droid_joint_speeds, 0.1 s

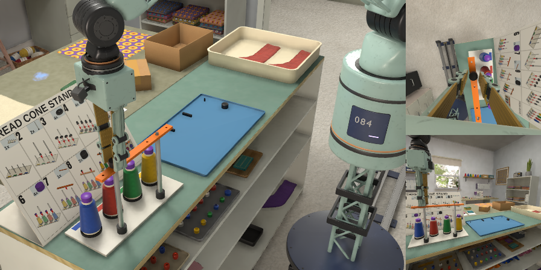R joints 28 52 70 0 58 168, 878 -456 257, 0 0 -100, -28 -96 0, 37. Torso joints 277. Base. Camera 1592 202 931, -73 -42 -54, -50 87 1

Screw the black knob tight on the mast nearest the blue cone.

[0.00, 0.00, 0.00, 0.00, 0.00, -1.05, 0.79, 0.000, 0.000, 0.000, 0.00]
